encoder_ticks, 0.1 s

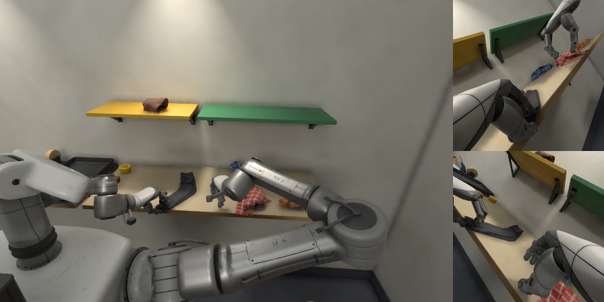R joints 45 106 -38 130 -104 35 -143, 502 -294 68, 29 11 -95, 89 35 31, 38, tips 14 24 134, 25 78 136, 6 78 135, -11 79 131. L joints 67 38 -56 134 -157 80 -112, 508 -66 7, 42 -28 -86, -72 47 -50, 20, tips 16 -34 134, 25 -69 135, 7 -70 135, -12 -68 131. Torso joints 501. Base. Camera -238 -360 622, 91 4 -42, 5 -100 2
2558,3249,1619,3532,870,2450,420,38,14,24,134,25,78,136,6,78,135,-11,79,131,2814,2482,1411,3576,265,2960,775,20,16,-34,134,25,-69,135,7,-70,135,-12,-68,131,501,0,0,2048

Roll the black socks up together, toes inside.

2559,3249,1619,3531,871,2450,420,38,14,24,134,25,78,135,6,78,135,-11,79,131,2845,2475,1419,3538,350,2973,759,20,15,-32,135,25,-68,135,7,-69,136,-12,-69,131,501,0,0,2048
